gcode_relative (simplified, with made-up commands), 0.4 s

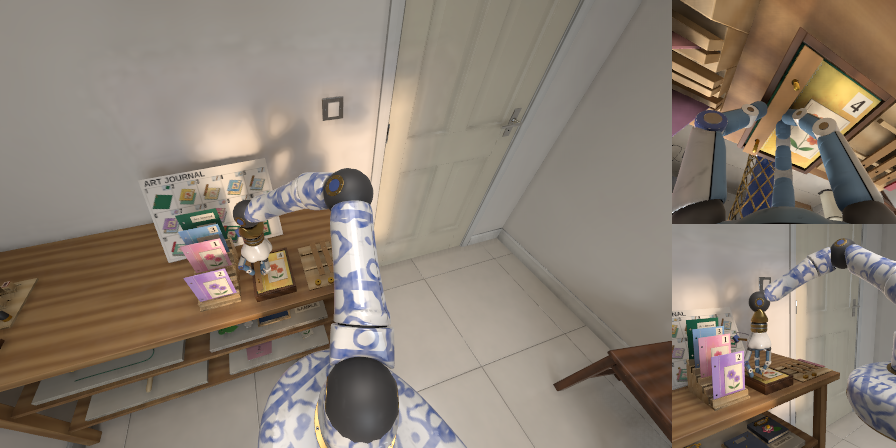R 565 -55 873, 3 3 -100, -38 -93 -4, 12, tips 0 -30 146, 6 2 147, -5 2 147. Base. Camera 3 98 1601, 55 -46 -70, -65 -76 0

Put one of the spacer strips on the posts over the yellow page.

G91 G1 X0.0 Y0.0 Z0.0 A0.0 B0.0 C0.0 S14.3
M100 (thumb) 0.0 -8.9 2.3
M100 (index) 14.6 7.0 8.3
M100 (middle) -14.4 7.1 8.3
